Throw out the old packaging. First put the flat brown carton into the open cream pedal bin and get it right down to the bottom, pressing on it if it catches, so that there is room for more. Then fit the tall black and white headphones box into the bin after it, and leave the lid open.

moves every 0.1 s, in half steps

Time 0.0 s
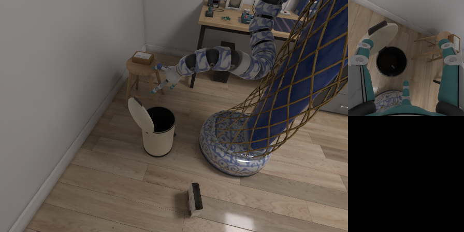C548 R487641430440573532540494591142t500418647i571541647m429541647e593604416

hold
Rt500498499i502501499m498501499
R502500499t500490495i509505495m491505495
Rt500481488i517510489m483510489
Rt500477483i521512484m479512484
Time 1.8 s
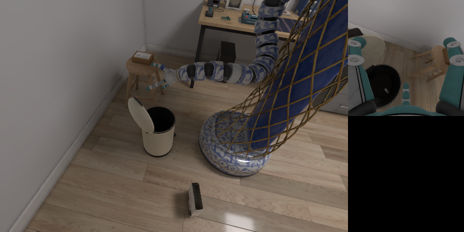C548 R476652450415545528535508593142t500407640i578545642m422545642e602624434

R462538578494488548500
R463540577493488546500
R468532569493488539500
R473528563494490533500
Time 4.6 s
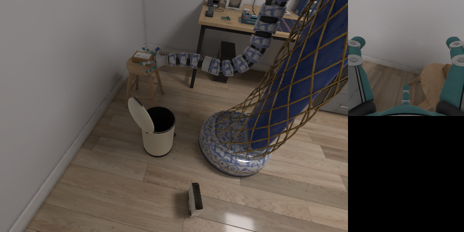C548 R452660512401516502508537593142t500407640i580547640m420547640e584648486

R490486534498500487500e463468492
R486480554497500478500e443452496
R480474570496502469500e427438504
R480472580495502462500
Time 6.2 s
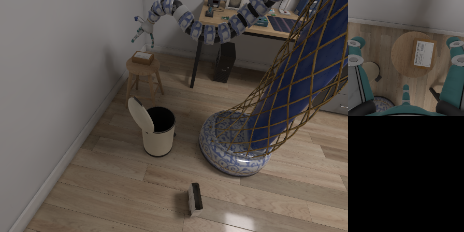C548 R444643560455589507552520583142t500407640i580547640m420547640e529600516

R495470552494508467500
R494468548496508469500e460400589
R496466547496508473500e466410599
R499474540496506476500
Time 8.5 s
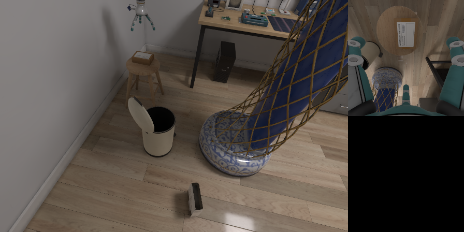C548 R443631584500600500569500573142t500407640i580547640m420547640e506552563

hold
R503496498
hold
hold
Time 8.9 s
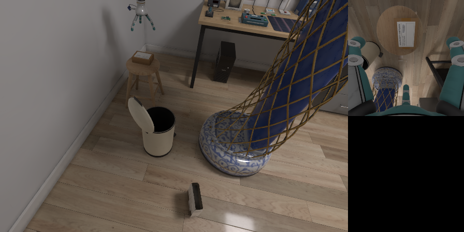C548 R444631584500600500569500573142t500407640i580547640m420547640e506553563

hold
R502500499
R502506499e498498504
R500518497e496510505
R500532497e496526505
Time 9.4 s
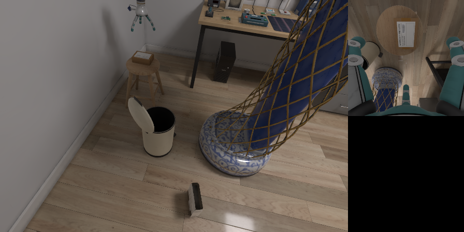C548 R444632584500600500569500573142t500407640i580547640m420547640e506553563

R500546497e497544502
R502556499e498554501
R502558499e498554501
R502554499e498552501
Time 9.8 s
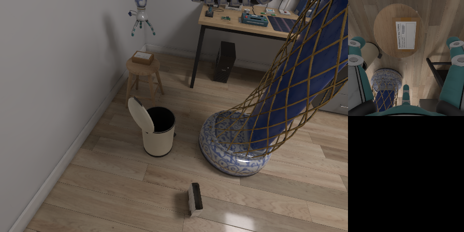C548 R444642584500600500569500573142t500407640i580547640m420547640e506561563

R500548497e497548502
R500548497e497550500
R500544497e497544500
R502536499e498538501
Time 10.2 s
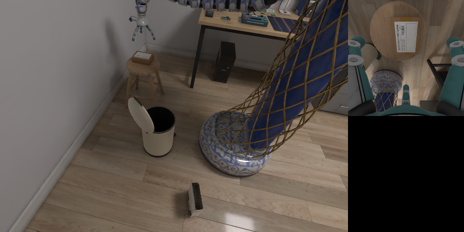C548 R444651584500600500569500573142t500407640i580547640m420547640e506570563

R502534499e498536501
R502530499e498534501
R500532497e498532501
R500534497e497536502
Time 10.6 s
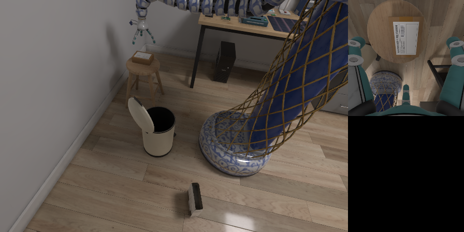C548 R444657584500600500569500573142t500407640i580547640m420547640e506576563

R502540499e498542501
R502542499e498544501
R502542499e497542502
R502540499e498540501
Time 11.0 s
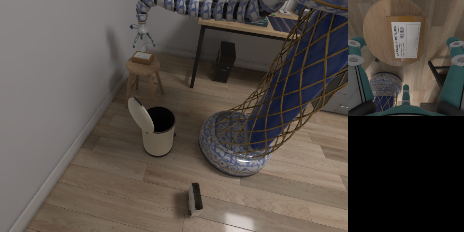C548 R444664584500600500569500573142t500407640i580547640m420547640e506584563

R502538499e498540501
R500536497e498538501
R500540497e498542501
R502546499e498548501
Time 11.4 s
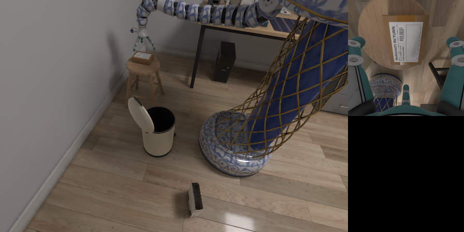C548 R444671584500600500569500573142t500407640i580547640m420547640e506591563

R502546499e498548501
R502540499e498544501
R500530497e498536501
R502518499e498524501
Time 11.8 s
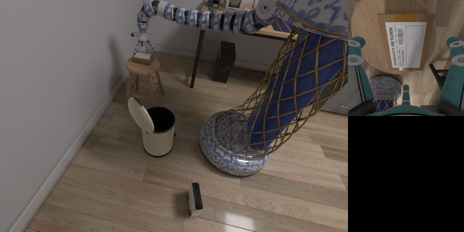C548 R444679584500600500569500573142t500407640i580547640m420547640e506599563

Re498512501
R502500499e497502502
hold
hold
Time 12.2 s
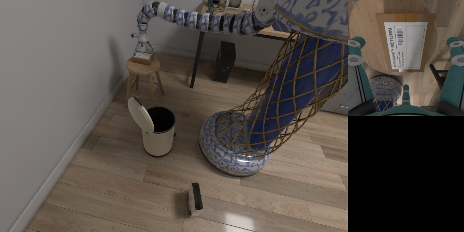C548 R444680584500600500569500573142t500407640i580547640m420547640e506600563

hold
R502502499
R502516499
R502534499
R500548497502500499500
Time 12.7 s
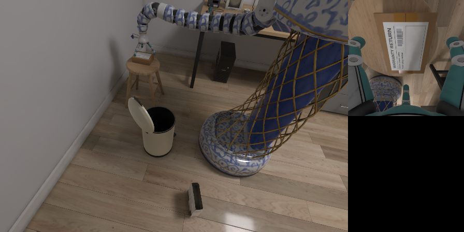C548 R444682584500600500569500573142t500407640i580547640m420547640e506601563

R500552497t500506503i495497503m505497503
R502546499
R503540498t500504503i496497503m504497503
R502526499i497498502m503498502
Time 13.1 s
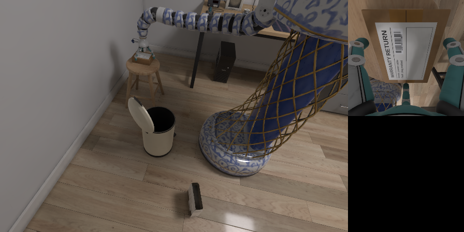C548 R444691583501600500569500573142t500412643i576544643m424544643e505604562

Rt500502502
Rt500501500i498499501m502499501
Rt500506502i492496504m508495504
Rt500509503i493496503m507496503
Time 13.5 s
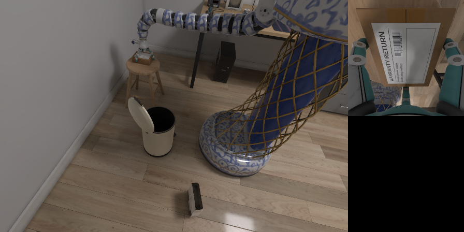C548 R444693584500600500569500573142t500415644i573542645m427542645e504605562

Rt500510503i492495502m508496502
Rt500508501m505497500
Rt500502500i499500500m501500500
Rt500499501i493496503m506496503
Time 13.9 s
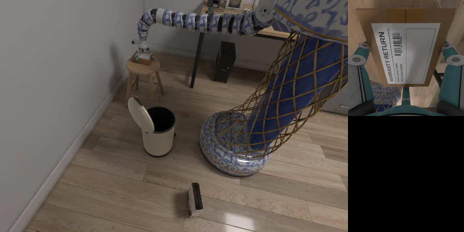C548 R444693584500600500569500573139t500423646i567539646m434539646e504605562

Rt500504503i485491505m514491505
Rt500510504i480488505m519488505
R502496499t500512504i483489504m518491504
R502480499m517492503
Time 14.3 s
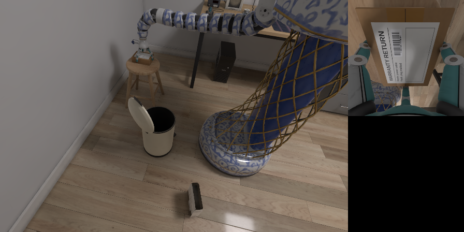C548 R444692584501600500569499573136t500421647i565537648m435536648e504605562

R502460499m516491503e505480507
R502442499t500511503
R500436497
R502450499
